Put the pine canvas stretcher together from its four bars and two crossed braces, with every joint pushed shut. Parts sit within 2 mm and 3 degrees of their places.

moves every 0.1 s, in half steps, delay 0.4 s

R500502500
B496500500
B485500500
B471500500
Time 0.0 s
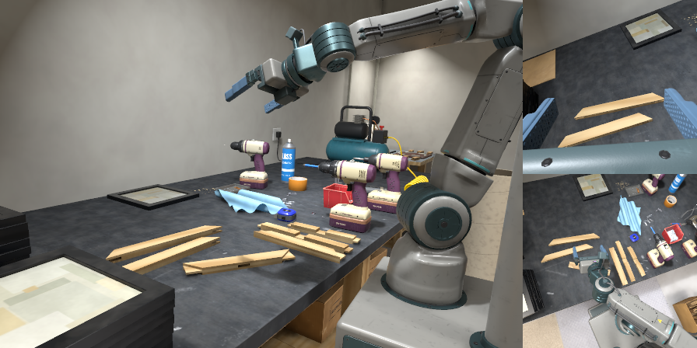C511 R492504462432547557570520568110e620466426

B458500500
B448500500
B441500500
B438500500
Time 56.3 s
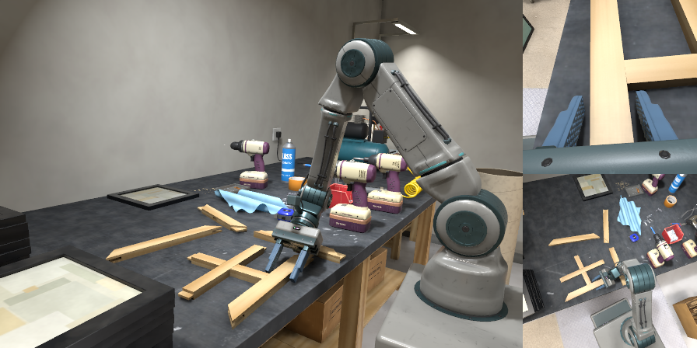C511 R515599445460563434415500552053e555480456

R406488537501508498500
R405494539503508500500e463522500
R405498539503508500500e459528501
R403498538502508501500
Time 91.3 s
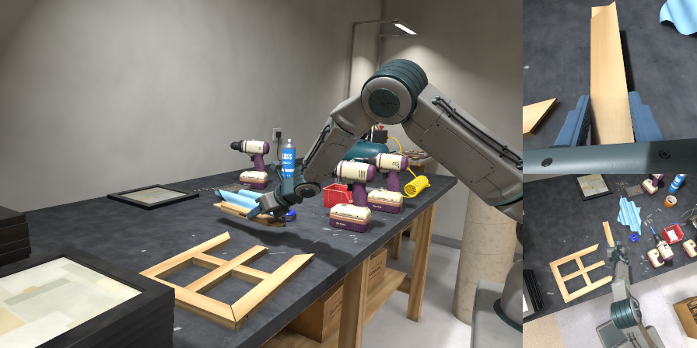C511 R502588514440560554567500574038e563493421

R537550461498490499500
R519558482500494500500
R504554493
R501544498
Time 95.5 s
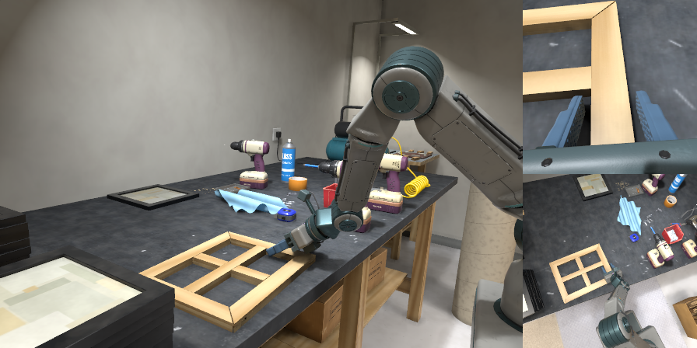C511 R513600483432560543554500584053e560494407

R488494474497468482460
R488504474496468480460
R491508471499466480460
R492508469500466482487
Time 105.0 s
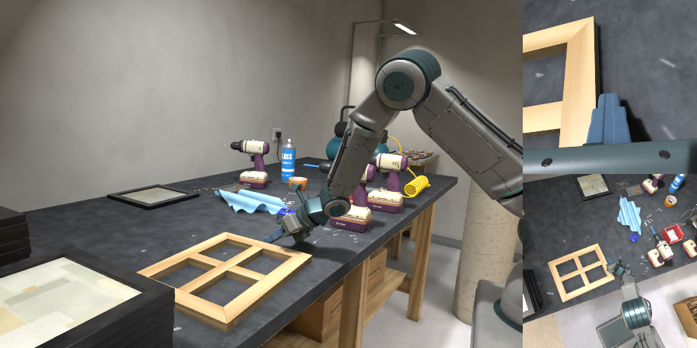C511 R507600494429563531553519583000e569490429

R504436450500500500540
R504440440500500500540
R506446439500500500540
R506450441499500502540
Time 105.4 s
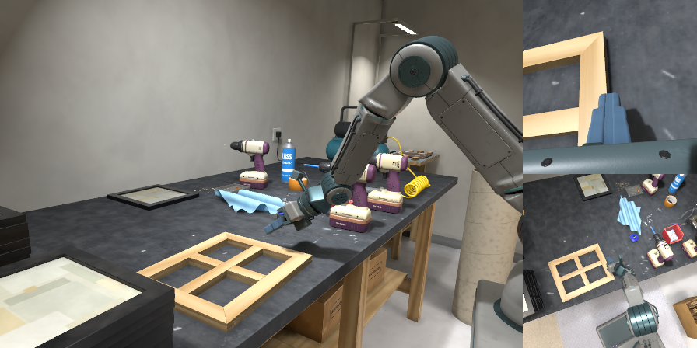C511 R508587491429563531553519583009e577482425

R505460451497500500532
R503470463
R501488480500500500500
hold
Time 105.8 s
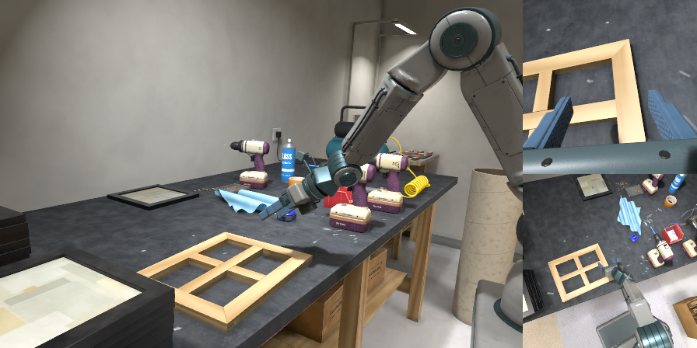C511 R509574478429563531553519583089e590472416

hold
hold
hold
R498508499
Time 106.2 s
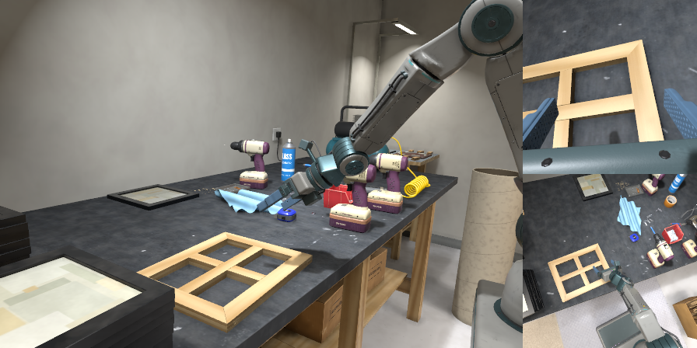C511 R509568473429563531553519583110e596468413

hold
hold
hold
hold
hold
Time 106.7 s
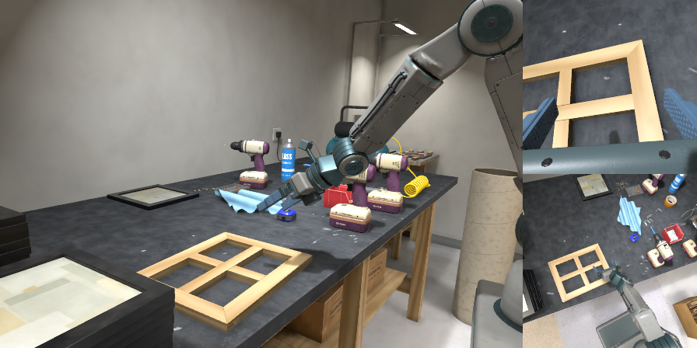C511 R509569473429563531553519583110e595469413

hold
hold
hold
hold
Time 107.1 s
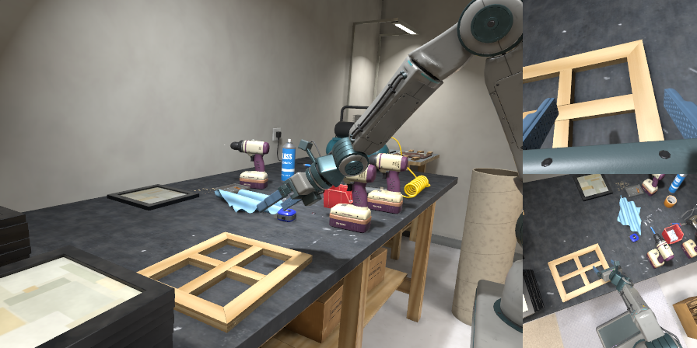C511 R509569473429563531553519583110e595469413

hold
hold
hold
hold
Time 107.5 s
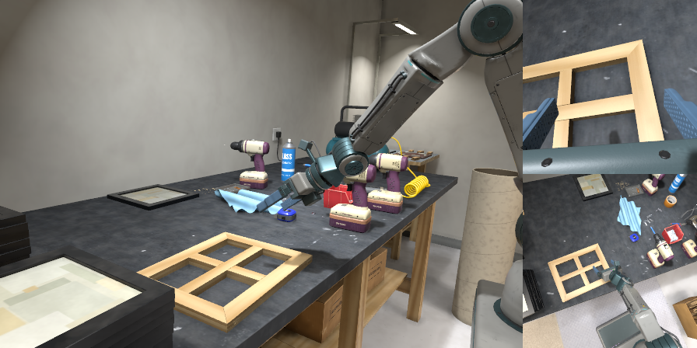C511 R509569473429563531553519583110e595469413

done
